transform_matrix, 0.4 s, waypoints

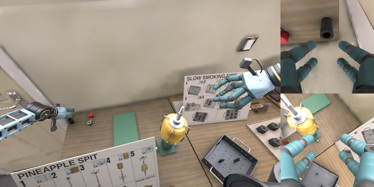R 347 -363 369, 34 48 -81, 82 -58 0, 45, tips 19 -31 131, 19 31 131, -19 31 131, -19 -31 131. L 617 326 76, 49 -7 -87, 16 99 1, 38, tips 18 27 131, 19 -27 131, -19 -27 131, -19 27 131. Base. Head -13 47. Camera 131 -18 688, 67 -15 -73, -22 -98 0
right matrix: 0.467 0.816 0.340 0.347 0.661 -0.578 0.479 -0.363 0.587 0.001 -0.809 0.369; gripper: 0.045; thumb: 0.019 -0.031 0.131; index: 0.019 0.031 0.131; middle: -0.019 0.031 0.131; ring: -0.019 -0.031 0.131
left matrix: -0.855 0.155 0.494 0.617 0.137 0.988 -0.073 0.326 -0.499 0.006 -0.866 0.076; gripper: 0.038; thumb: 0.018 0.027 0.131; index: 0.019 -0.027 0.131; middle: -0.019 -0.027 0.131; ring: -0.019 0.027 0.131
base: 0.000 0.000 0.000
head: -0.219 0.817

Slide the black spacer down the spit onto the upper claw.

right matrix: 0.468 0.816 0.340 0.347 0.661 -0.578 0.478 -0.363 0.587 0.001 -0.810 0.369; thumb: 0.019 -0.031 0.132; ring: -0.019 -0.032 0.131
left matrix: -0.857 0.156 0.491 0.617 0.133 0.988 -0.080 0.325 -0.498 -0.003 -0.867 0.042; gripper: 0.037; ring: -0.019 0.028 0.131
